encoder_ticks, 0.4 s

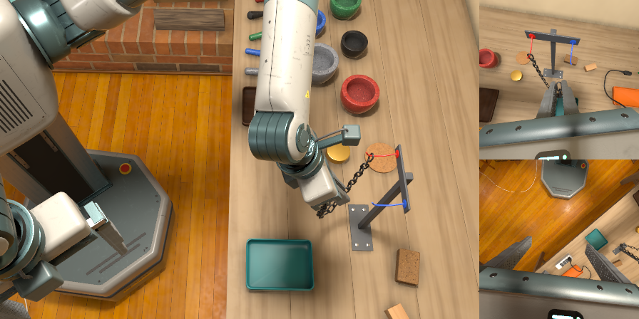R joints 128 13 -93 86 -53 98 -105, 523 13 1290, 0 0 -100, 0 100 0, 128. L joints -38 136 31 113 85 -70 -56, 621 444 1101, 32 40 -86, 90 -42 14, 14. Torso joints 712. Camera 724 117 1862, -32 27 -91, 61 79 1
3504,2191,988,3028,1441,3157,854,128,1617,3590,2399,3331,3014,1256,1408,14,712

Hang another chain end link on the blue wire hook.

3504,2191,988,3028,1441,3157,854,128,1594,3598,2441,3288,2927,1207,1231,0,712
